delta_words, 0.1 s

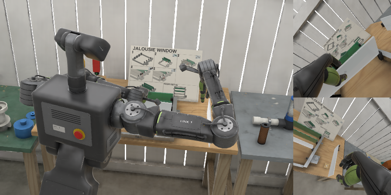R 278 834 1379, 0 100 1, 36 -1 93, 25, tips 15 27 125, 21 67 125, 4 67 126, -12 67 122, -27 70 109. L 9 995 1564, -4 92 39, -25 37 -90, 1, tips 16 -37 124, 22 -53 126, 5 -52 124, -12 -49 122, -27 -50 110. Base. Camera 1134, 2 52 85, 100 -3 0

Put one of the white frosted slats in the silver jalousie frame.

R right 0 tipaway 0 open 1t500500500i501500501l500500500 L right 1 down 1 away 2 close 1t501480492i498514494m499503499r501505498l500500500 B500500500
